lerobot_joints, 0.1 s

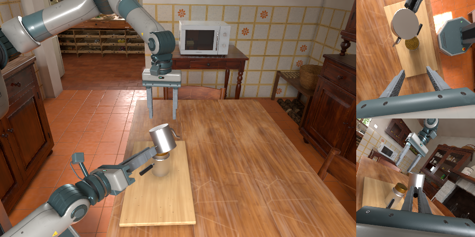R joints 24 48 -41 118 55 -11 -30, 632 -113 169, 65 76 0, 67 -58 46, 13. L joints 116 15 -126 84 -60 67 -41, 669 87 189, 0 0 -100, -100 9 0, 74. Torso joints 722. Base. Camera 683 -717 614, 5 88 -48, 100 -4 2
{"right_j1.pos": 24.4, "right_j2.pos": 47.5, "right_j3.pos": -40.6, "right_j4.pos": 118.4, "right_j5.pos": 55.1, "right_j6.pos": -10.7, "right_j7.pos": -30.2, "right_grip.pos": 10, "left_j1.pos": 116.2, "left_j2.pos": 15.4, "left_j3.pos": -126.1, "left_j4.pos": 84.2, "left_j5.pos": -60.0, "left_j6.pos": 67.0, "left_j7.pos": -40.7, "left_grip.pos": 58, "t1.pos": 722.5, "forward.pos": 0.0, "left.pos": 0.0, "turn_left.pos": 0.0}

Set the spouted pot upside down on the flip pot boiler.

{"right_j1.pos": 20.4, "right_j2.pos": 40.6, "right_j3.pos": -34.9, "right_j4.pos": 119.3, "right_j5.pos": 60.0, "right_j6.pos": -16.8, "right_j7.pos": -15.4, "right_grip.pos": 0, "left_j1.pos": 116.2, "left_j2.pos": 15.4, "left_j3.pos": -126.1, "left_j4.pos": 84.3, "left_j5.pos": -60.1, "left_j6.pos": 66.9, "left_j7.pos": -40.6, "left_grip.pos": 58, "t1.pos": 723.2, "forward.pos": 0.1, "left.pos": 0.1, "turn_left.pos": 0.0}
